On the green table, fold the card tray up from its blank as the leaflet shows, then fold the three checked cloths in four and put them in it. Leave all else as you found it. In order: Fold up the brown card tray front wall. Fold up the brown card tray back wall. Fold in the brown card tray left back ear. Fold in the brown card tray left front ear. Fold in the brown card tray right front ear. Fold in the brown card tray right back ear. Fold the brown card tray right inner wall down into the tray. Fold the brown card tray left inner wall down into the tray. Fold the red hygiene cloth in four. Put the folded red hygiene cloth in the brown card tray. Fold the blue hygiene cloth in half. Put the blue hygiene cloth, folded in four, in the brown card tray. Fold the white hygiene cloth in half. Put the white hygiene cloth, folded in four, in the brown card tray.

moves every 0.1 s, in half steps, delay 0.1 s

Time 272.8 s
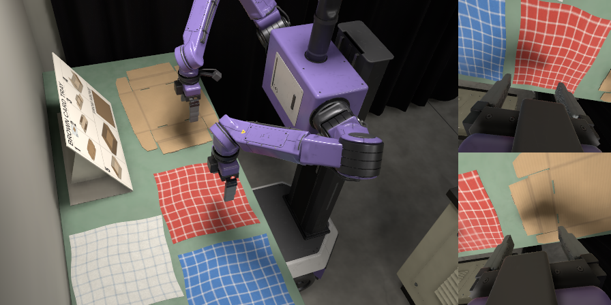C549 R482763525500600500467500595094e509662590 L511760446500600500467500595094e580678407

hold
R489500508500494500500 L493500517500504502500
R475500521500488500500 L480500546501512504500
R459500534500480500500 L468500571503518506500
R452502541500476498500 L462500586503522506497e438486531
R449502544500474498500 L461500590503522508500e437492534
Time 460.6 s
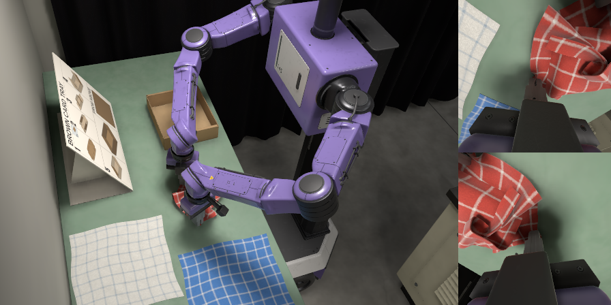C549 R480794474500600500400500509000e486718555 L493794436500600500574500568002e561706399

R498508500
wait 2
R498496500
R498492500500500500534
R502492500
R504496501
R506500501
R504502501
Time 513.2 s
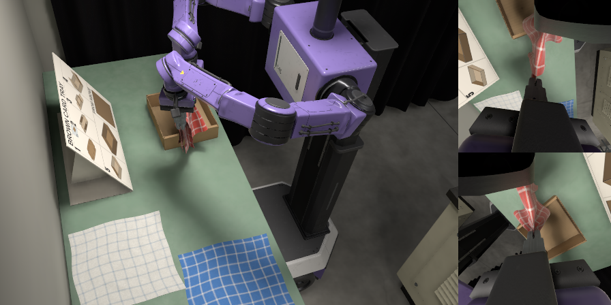C549 R482743520507600495401507510002e483697606 L479743489508600502599492490002e534675429

R476498573501462496500 L517498574500462498500e486480545
R478498571502466498500 L515496574500466498500
R482498568502470498500 L515498573502470498500
R483500566502474498500 L513498571502474498500
R485502566501478496500 L509502572502478498500
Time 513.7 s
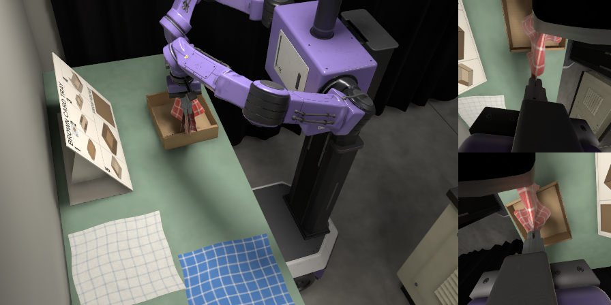C549 R477743536510600498402509482002e489699618 L482743505509599505598490518002e530671439

R486504568501482496500 L505504572501482496500
R486510570501484496500 L503510573501484496500e481510556
R486514570501486496500 L503514573501486496500
R488520561501488496500 L501520565502488498500
R491520550502492498500 L502522555502490498500
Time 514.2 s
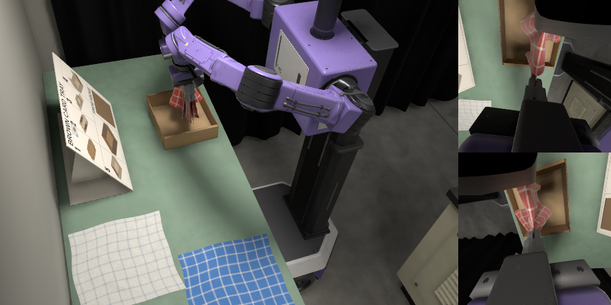C549 R473744551513599500406512468002e496700629 L484744521511599507594487532002e526671451

R496522535502494500500 L502524536
R500524520 L504524522
R502532510502498500500 L504530509
R503538504 L503536504502500500500
R502544502e505520503 L502544502
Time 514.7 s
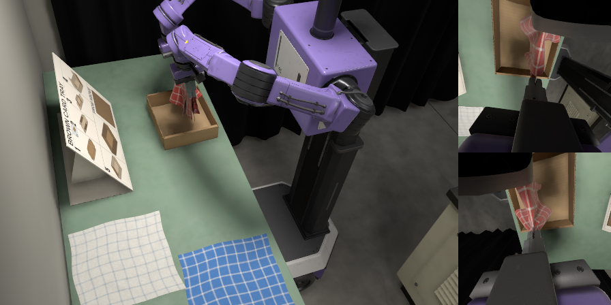C549 R472749558514599501408514464002e501702633 L484749529512599508592486536002e524674458

R502544500 L502544500e491524497
R502532500 L502532500e493520497
hold
hold
hold
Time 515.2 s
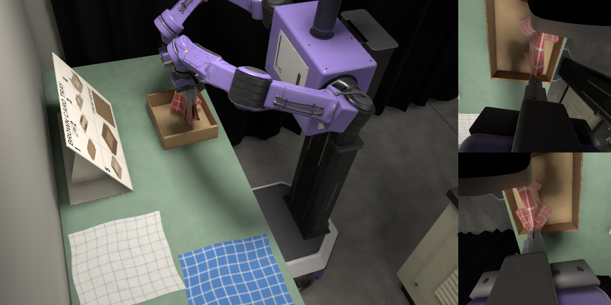C549 R473757559514599502408514464002e501705633 L484757529512599508592486535002e523678458

hold
hold
hold
hold
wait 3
R503502504502500498500 L504504499500498498500
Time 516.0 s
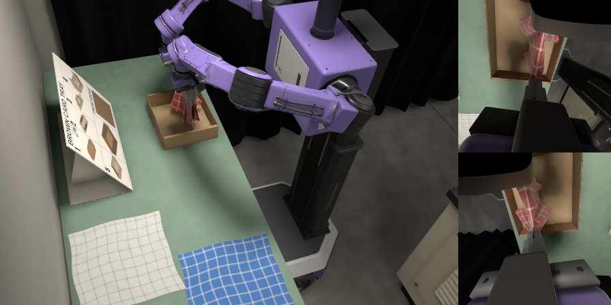C549 R473757559514599502408514464002e501705633 L484757529512599509592486535002e523678458

R505504505501498494500 L508508499501498496500
R509508506503500491500 L512510500503498491500
R512510508504500489500 L514510500504500489500
R516512509506500487500 L516510501506500487500
R516510511506500487500 L521510502506500487500
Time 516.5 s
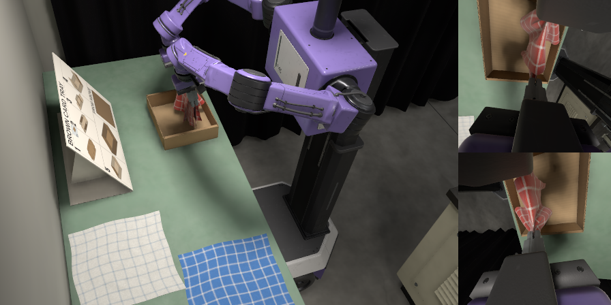C549 R474759560520598503409519464002e501705633 L486759529517598510591481536002e522679458

R518508511506500487500 L521508504504500487500
R516506511506500489500 L521508504504500487500
R516504509506500489500 L517504503502500489500
R511504506505500491500 L514504501503500491500
R509502505 L510502500
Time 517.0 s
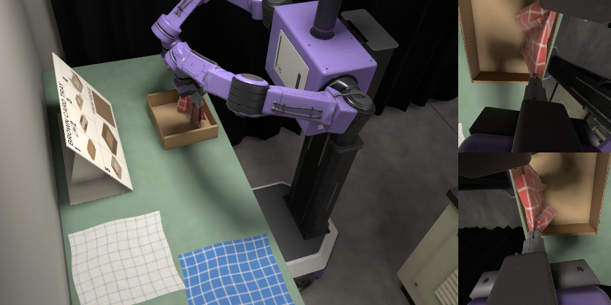C549 R478760562529596507411529465002e500705633 L490760531525596514589471535002e522682457

hold
hold
hold
hold
hold
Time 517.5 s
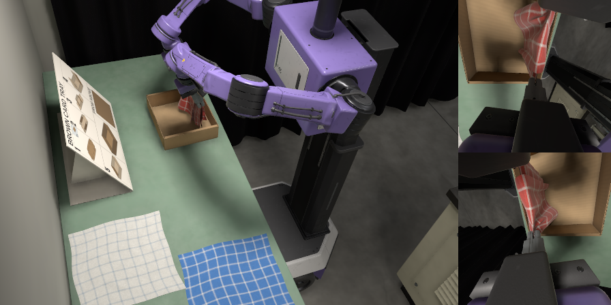C549 R479760562530595507411531465002e500705633 L491761531527595515589470535002e522683457

hold
hold
hold
hold
R507502505 L508500501500502498500
R516502507502498502500 L515500503
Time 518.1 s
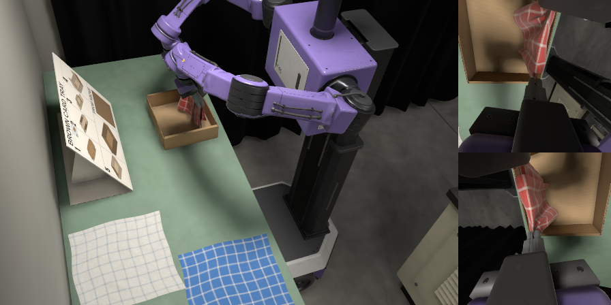C549 R479760562530595507411531465002e500705633 L491761531527595515589470535002e522683457

R522504510 L521502506
R522506510 L524504508
R522508510502500500500 L526506508
R522510510 L524510508
R522512508 L521512506
